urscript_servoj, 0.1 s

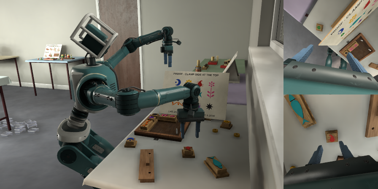R joints 106 67 -106 95 -84 88 -58, 460 -387 98, -1 0 -100, -100 9 1, 54. L joints 127 32 -104 72 -63 106 -140, 503 210 324, 0 0 -100, 0 -100 0, 110. Torso joints 256. Base. Camera 145 -1306 580, 11 95 -29, 99 -13 -4
servoj([1.8502, 1.1648, -1.8559, 1.6552, -1.4587, 1.5441, -1.0075]) # right
rq_move(130) # right
servoj([2.2124, 0.5646, -1.8070, 1.2503, -1.0950, 1.8503, -2.4521]) # left
rq_move(0) # left
set_torso([0.256])
set_base([0.000, 0.000, 0.0000])

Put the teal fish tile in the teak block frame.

servoj([1.8197, 1.1350, -1.8417, 1.4403, -1.4702, 1.5463, -1.2777]) # right
set_base([0.000, 0.000, -0.0003])
